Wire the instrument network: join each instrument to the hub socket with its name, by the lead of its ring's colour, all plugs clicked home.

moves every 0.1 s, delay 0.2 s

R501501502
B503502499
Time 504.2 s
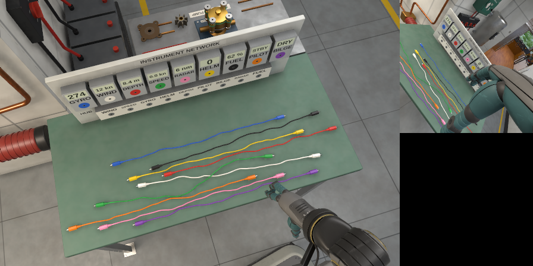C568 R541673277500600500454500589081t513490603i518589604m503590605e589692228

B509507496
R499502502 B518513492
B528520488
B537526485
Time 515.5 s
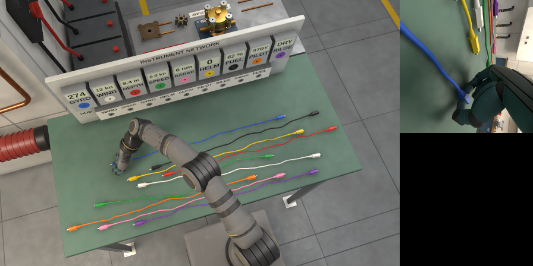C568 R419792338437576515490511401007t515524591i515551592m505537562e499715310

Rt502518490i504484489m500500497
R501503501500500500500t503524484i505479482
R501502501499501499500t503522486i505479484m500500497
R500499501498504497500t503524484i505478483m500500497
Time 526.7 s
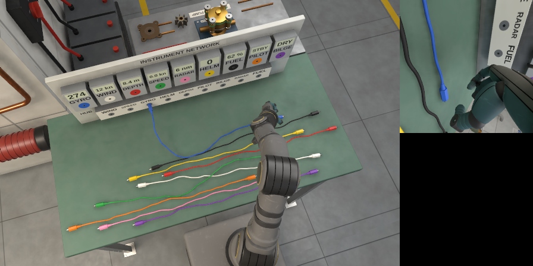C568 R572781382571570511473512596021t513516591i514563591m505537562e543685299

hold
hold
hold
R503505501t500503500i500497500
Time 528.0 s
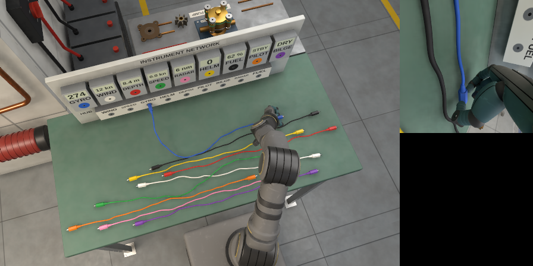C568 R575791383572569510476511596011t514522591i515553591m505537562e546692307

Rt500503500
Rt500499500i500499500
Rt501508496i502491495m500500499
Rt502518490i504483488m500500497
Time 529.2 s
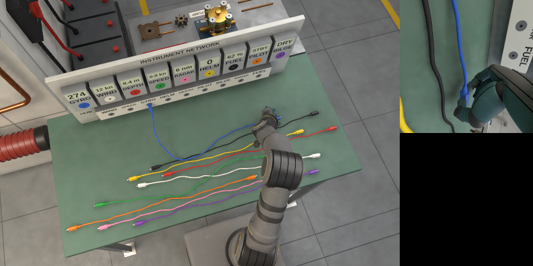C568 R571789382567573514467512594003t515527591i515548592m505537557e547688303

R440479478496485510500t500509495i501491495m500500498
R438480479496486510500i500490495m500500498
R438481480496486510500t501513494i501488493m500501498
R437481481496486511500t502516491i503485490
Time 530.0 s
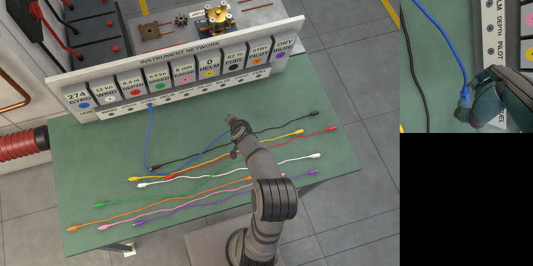C568 R530774369542587526436509576004t515527591i516548592m505538552e537675283

R436483485498486511500t502516491
R436483486499486511500t502514492i503487492
R436483487500486512500t501512493i502489493
R435484487500486512500t502513493i503488493
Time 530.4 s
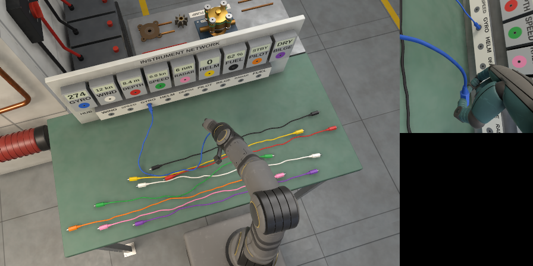C568 R509769363527592529424502564004t515527591i515548592m505538552e537674278

R435484488501487512500t502514492i503487492
R434484489501487512500t502512494i501489493
R435484490502487512500t502514493i503487492
R435484491502487512500t502515492i503487491
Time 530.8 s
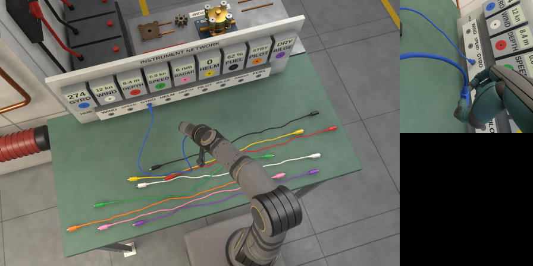C568 R487763358510594532415491551004t515527591i515548592m505538552e538674278

R435484492503487511500
R434485493504487511500e510522542
R434485493505487511500e507527546
R434486495505488511500e502531548
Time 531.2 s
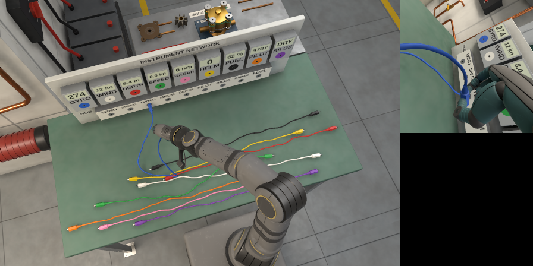C568 R464758355493593535410479538004t515527591i515548592m505538552e541677287

R434486496506488510500e493533546
R434487498507487510500
R434487500508487510500
R434488502509487509500
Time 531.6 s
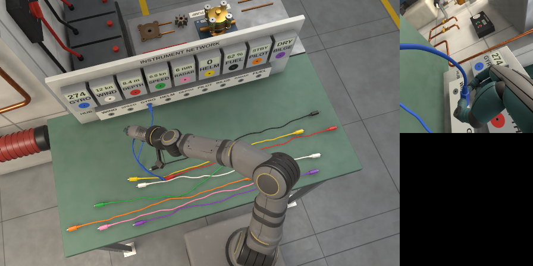C568 R441752353476590538409466523004t515527591i515548592m505538552e541686301

R435489505511487509500
R438491509513486508500
R446493514514486507500
R456496518515487506500
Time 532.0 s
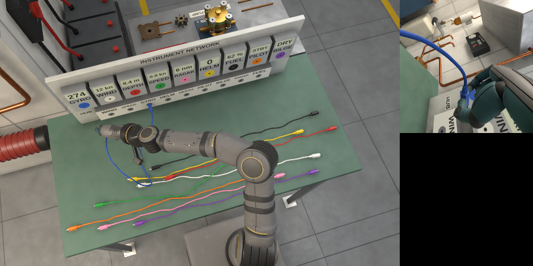C568 R419747354461582541411455506004t515527591i515548592m505538552e532696312

R469499519514489504500
R483502518512491503500
R493503513509494502500
R499502508t502514492i503488492
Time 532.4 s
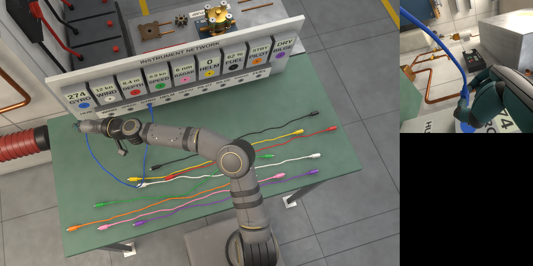C568 R402745359449572547415450485004t515527591i515548592m505538552e521707317

Rt501509495i502492495
Rt500507497i501494497
hold
R500501500t501508496i501493496
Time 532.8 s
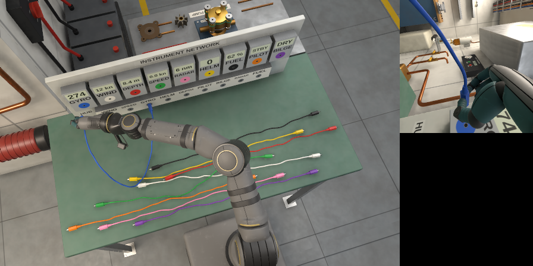C568 R400745362446568550417450477004t515527591i515548592m505538552e519711319

hold
R501503504502500501500
R503504509505500501500
R504506514507501502500
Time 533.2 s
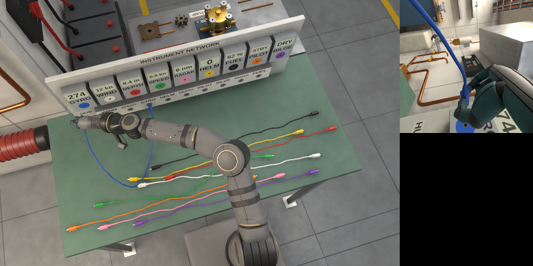C568 R400745362445568550417450477004t515526590i516548592m505538552e519711319

R504505517509501503500i501492496
R502505516508501503500
R501503515507501502500
R501502509
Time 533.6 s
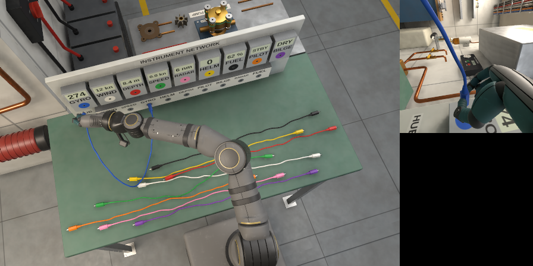C568 R401746366445563554417450474004t515526590i516548592m505538552e521716321

R500501504502501501500
hold
hold
hold
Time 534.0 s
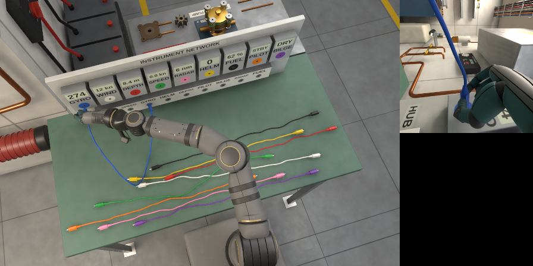C568 R401747370444559558418450471004t515526590i516548592m505538552e521721323

R500501501
R500501503
R499501504
R499501505
R499501505
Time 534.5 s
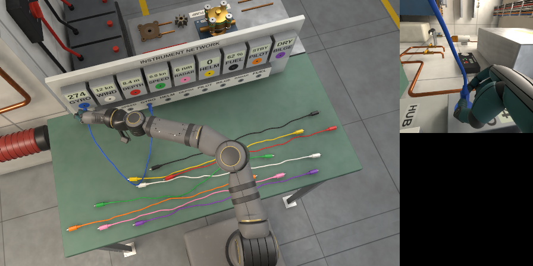C568 R401747370444558559418450472004t515526590i516548592m505538552e521721323

R500500505
hold
Rt501509496i501492495
R500501502t501511495i502490494
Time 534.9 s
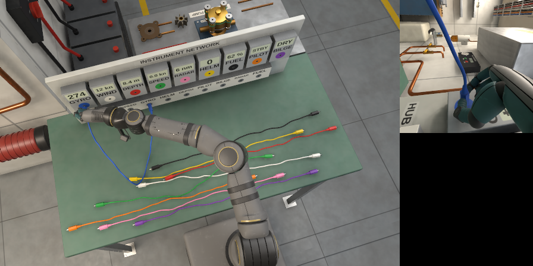C568 R401747372444558559418450472004t515526590i516548592m505538552e520721322

Rt501513493i502488492
Rt501516492i502486491
Rt501514493i500488492
R501501502t502520488i501483487
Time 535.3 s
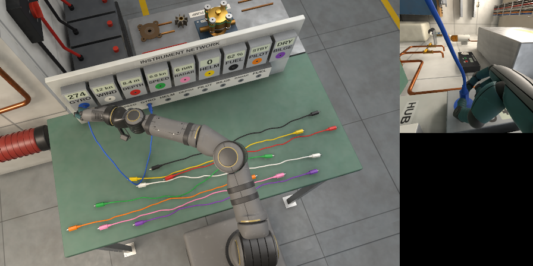C568 R401747372444558559418450472004t515527590i518547592m505538552e520721322

R502502505t504524484i504479483
R502502508t504525483i505478482
R501502509t504525482
R500502510i505478481
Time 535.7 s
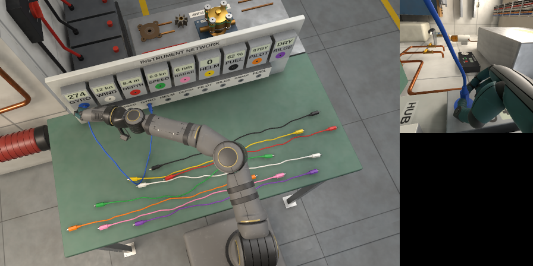C568 R401747373444558559418450472004t515527591i516548592m505538552e519721322

R501503511
R502503512
R503503512
R503503511t500523484
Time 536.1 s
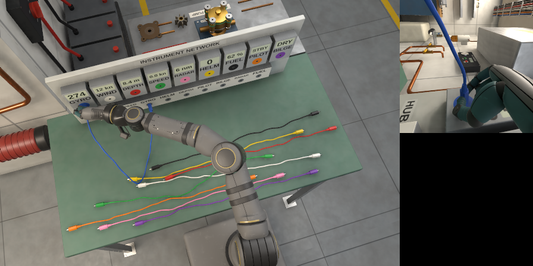C568 R400747374444558559418450471003t518528590i516548592m505538552e518721322

R503503510
Ri506476479
hold
hold
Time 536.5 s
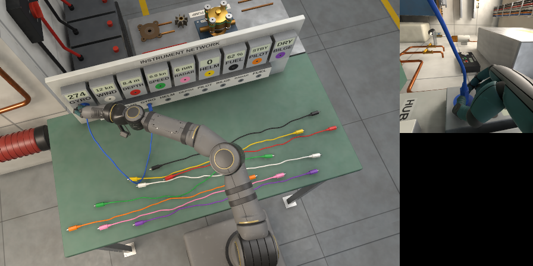C568 R400747375443558558419450471003t518528590i515549592m505538552e517722322

R504503508t499513493i502486491
R504503506t501500500i500499500
R505503504t500499500i500501500
Rt500497500i499501500
R504502501t500496500i500500499
R503501501t500496500i500500499
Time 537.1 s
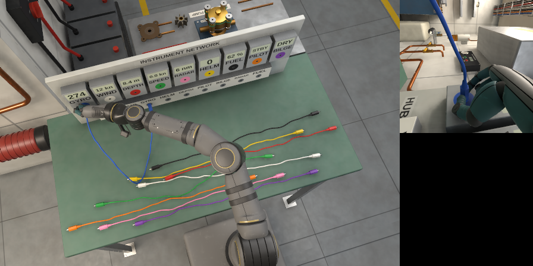C568 R401747375444558559418450472004t519528590i516552593m505538552e518722322

R504498501t498493501i499506498m500499504
R506495501t497495501m500498506
R509489500t496497501i498505498m500499507
R511484499i499501499m500500505
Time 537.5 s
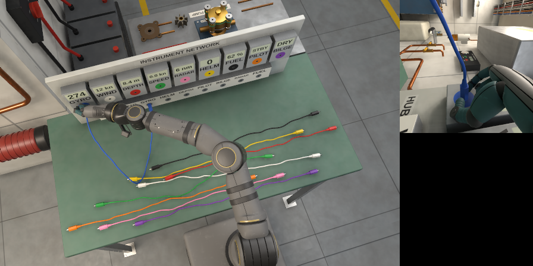C568 R402747376444558559418450472012t518522590i515556592m505537554e519721322

R511483499i500499500m500500504
R510485499m500500503
R507491500
R504496500
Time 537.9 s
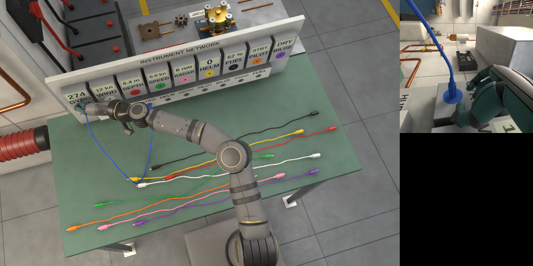C568 R405742375444558559418450472014t515521591i514559591m505536561e522717322

hold
hold
hold
R503498498502498499500t499494500i499506500
R506495494504495498500
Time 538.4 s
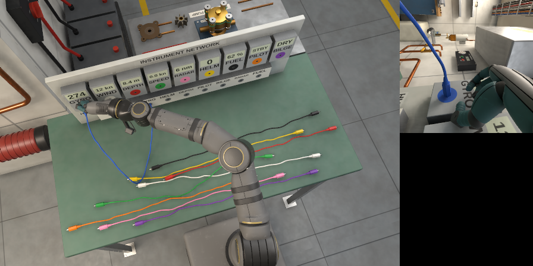C568 R406740375444558559418450472014t515521591i514558591m505536562e523715321

R514492488508491496500e513484496
R521493481510487494500
R529496475512485493500
R535501471512483492500
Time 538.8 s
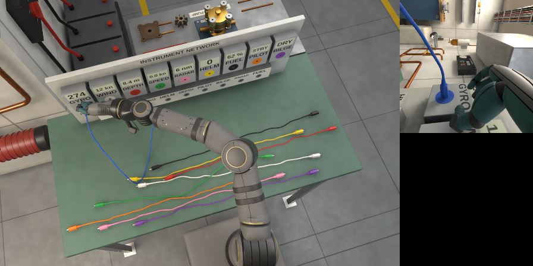C568 R409738373442557558419454464022t514515591i513564591m505536562e525713321

R540508468512482491500
R543513466511482490500
R545518465511482490500
R545521465510482490500
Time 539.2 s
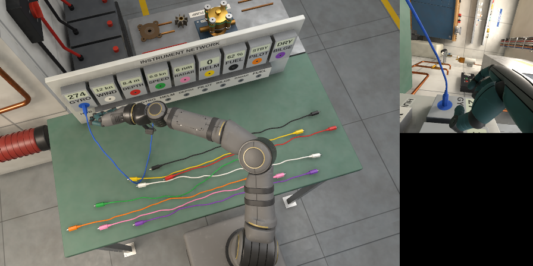C568 R420738363436554555424468443023t514515591i513564591m505536562e536706319

R546524466509482490500
R546526466508482490500
R546529467508482490500
R545530468508482490500
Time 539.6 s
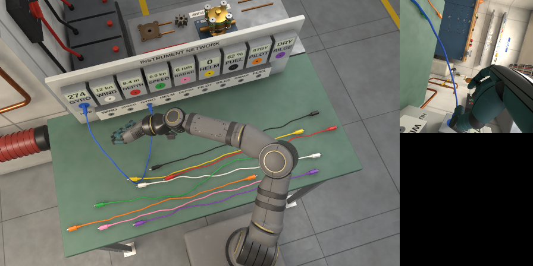C568 R435745351432555548434484426023t514515591i513564591m505536562e549702315

R544532469507482489500
R543533471506481489500e519498490
R541534472505480489500e518504494
R539536475504480489500e516508498
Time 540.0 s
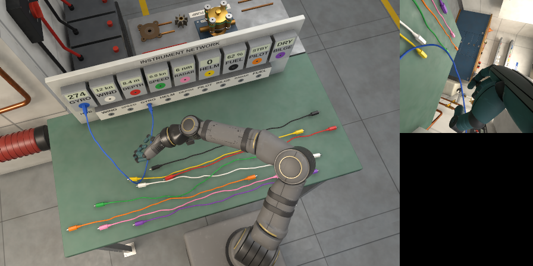C568 R450754340430559539450498414023t514515591i513564591m505536562e558700310

R536537477504480489500e512510501
R532538480503480489500e508513505
R528539483503479490500e503517510
R522539486502479490500e498521514
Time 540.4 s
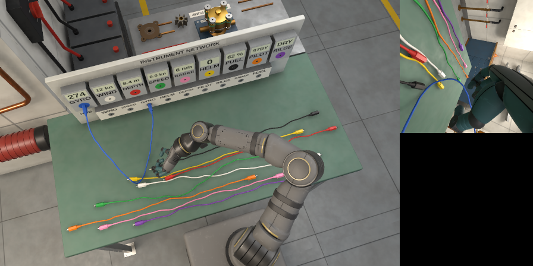C568 R462766331430566527471507405023t514515591i513564591m505536562e564702308

R515538491501480491500e491521517
R509534494500482492500
R505527497500486494500
R502519499500490496500
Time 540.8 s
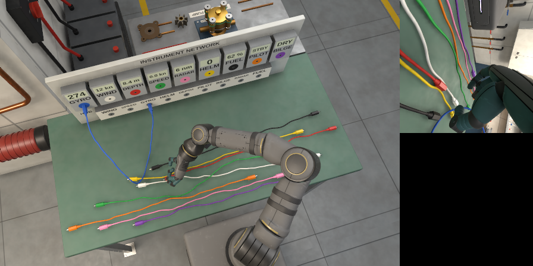C568 R470779326432573512495511401023t514515591i513564591m505536562e564708312

R500511500
hold
hold
hold
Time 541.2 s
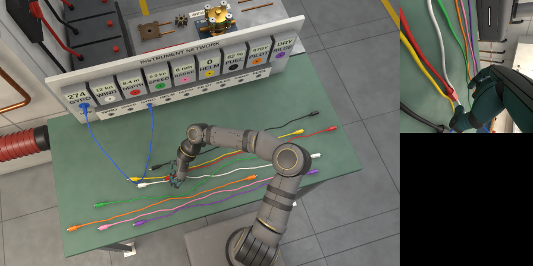C568 R470785326435576504507511401023t514515591i513564591m505536562e560712316

R497505499500502499500t500503500i500497500
R495508499500504499500t500505500i500495500
R493513498500505499500
R495515499500506500500i500495500
R496515499500505500500t500502500i500495500
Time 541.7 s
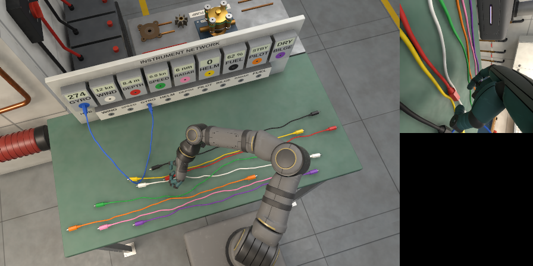C568 R469786325436576505505511401020t514517591i514562591m505536562e559712317

R498514499500504500500t500502500
R499511499t501502500i501495500
R499508500500502500500t501503500i501495500
Rt501503500
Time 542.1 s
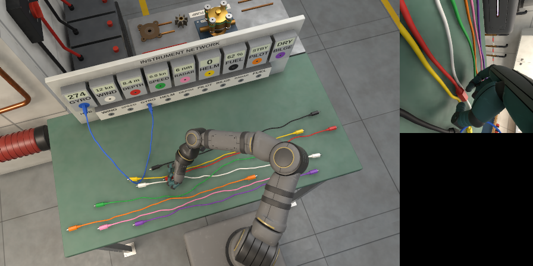C568 R468791325436576509500511401013t514520591i514556591m505536562e558714318

Rt500504500i500496501
R500505502i500501501
R500505503501500500500t500503500
Rt500503500
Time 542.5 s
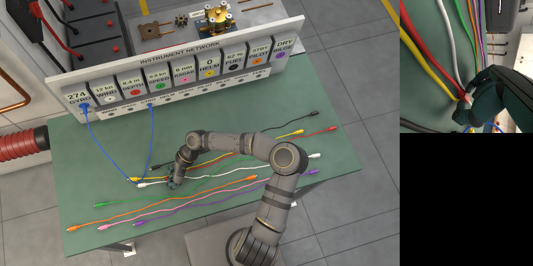C568 R468792324436576509498511401008t515524591i515553591m505536562e558714318

Rt500503499
R501503502t500499499
R501500501501501500500t501508495i501491497m500500499
R502492502501504500500t502517490i503483491m500500497
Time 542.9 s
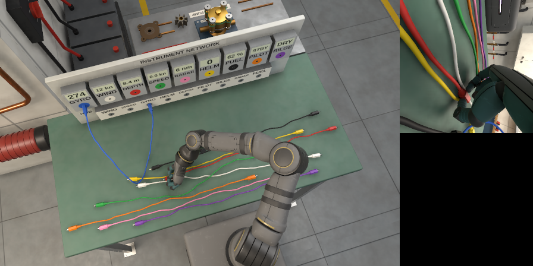C568 R468792325436576510498511401006t514527591i515554590m505536562e558714318

R503482503500507501500t503523485i505478485
R504469505500512501500t503521487i504481487m500500497
R506459508500516501500t502518490i502483490m500500497
R507455513500520501500t502514493i502487493
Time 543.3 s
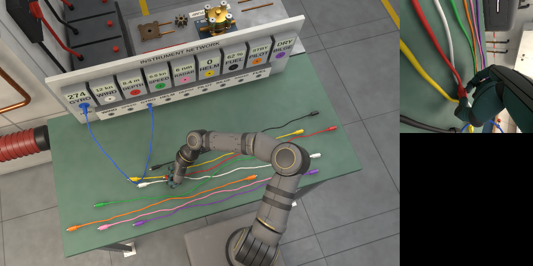C568 R468789325437576512494512401002t515529589i516551590m505536560e560712316

R508456518500522500500t501510494i501490495m500500497
R508462524500523500500t502513492i502488493
R508468529499523499500t502512493i502490494m500500497
R508476535499523499500t502511495i502491496
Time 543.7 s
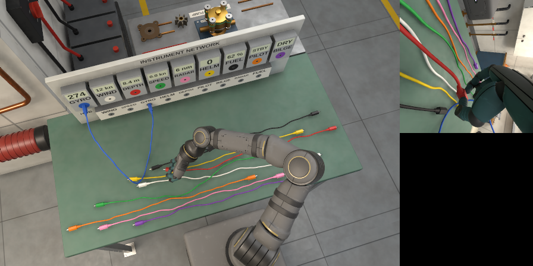C568 R470775329440576526474512404002t514529590i515550591m505536557e565703308

R508483539499523498500m500500498
R508490543500523498500t500498502i499502503m500500508
R509496546500523497500t499496502i499503503m500500507
R510502549501523496500
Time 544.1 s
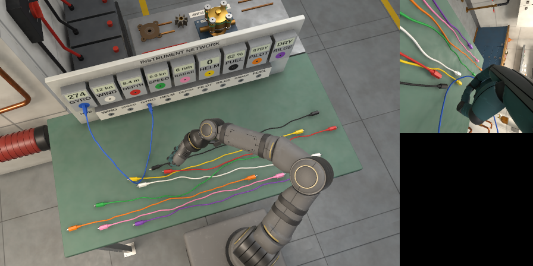C568 R473766341450577540449511414000t515536588i516544589m505537554e566697302

R511506550501523495500t500497502m500501503
R512511551501523494500
R512514550501523493500
R512517549502522492500
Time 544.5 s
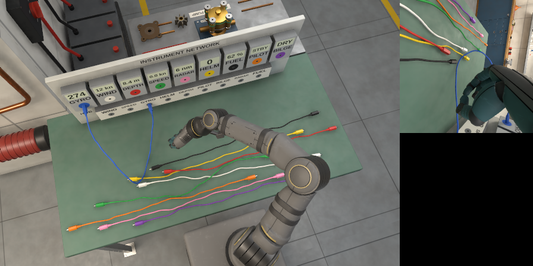C568 R477765357466579551429514431000t514532590i515547591m506536561e562694303

R512518547502522491500
R512519542503521491500
R510519537503520491500
R507517529504517491500
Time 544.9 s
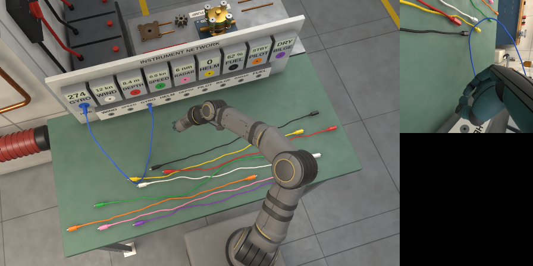C568 R482770374487580558415521451000t515531591i515547592m506537562e554694306

R504514521504513492500
R502509512503509495500
R501505506
hold
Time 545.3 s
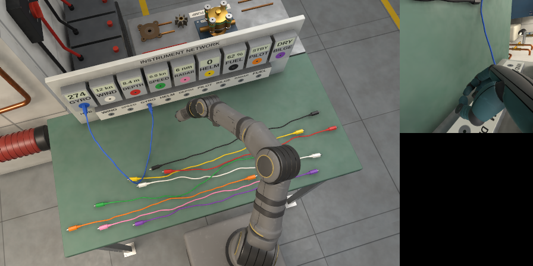C568 R485776385507579561410532470000t515531591i515547592m506537562e544694309

hold
hold
R503498498501503500500t500497500i500503500
R507496495501506501500t500492500i499508500
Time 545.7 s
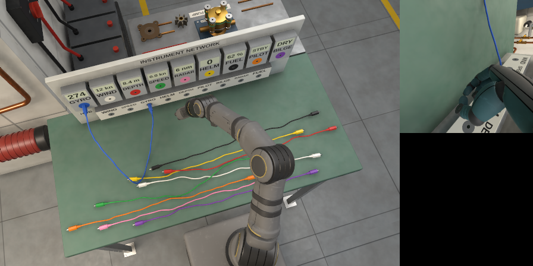C568 R486777386511578562409534475000t515531591i515547592m506537562e542693309

R519493492503510503500t499487500i498513500
R531493491503513504500t499487500i498513500
R546494491504516505500
R556496492504518505500
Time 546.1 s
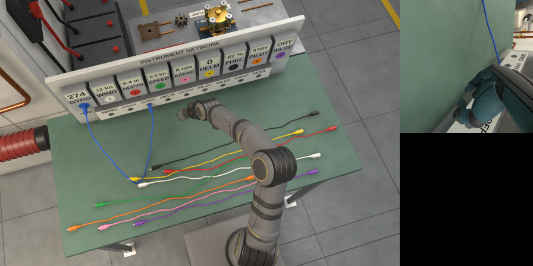C568 R489775385515576563407533482012t514522591i514557592m506537562e542691307

R562498494504518504500
R565500495504518504500
R565501496503518504500
R566501497503519504500
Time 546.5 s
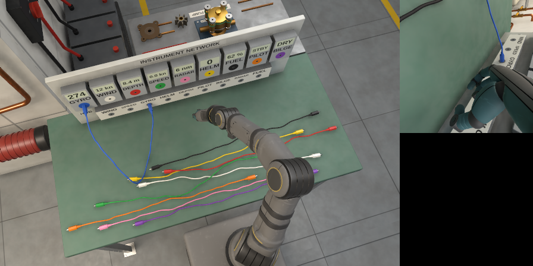C568 R508773382523574563404528502021t514516591i513563592m506537562e550685298

R565501498503519503500
R565502499503519503500
R565503500503519503500
R565503501503519503500
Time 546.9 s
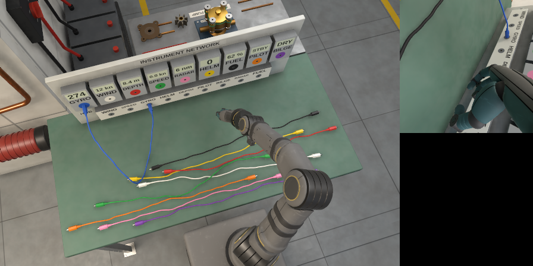C568 R530773381533573559406523524022t514516591i513563592m506537562e559684291

R566503502503519502500
R566503502503519502500
R566503503503519501500
R565503504503519501500
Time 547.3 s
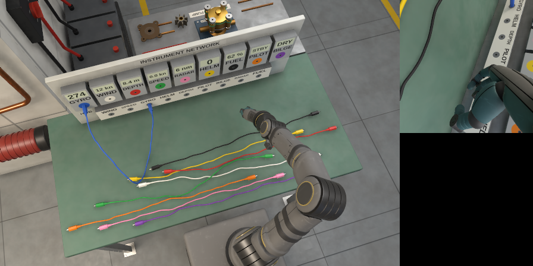C568 R552774381543573553413519545022t514516591i513563592m506537562e565684286

R565504505503519501500
R565506505503518501500
R565507505503518500500
R565509506502518500500
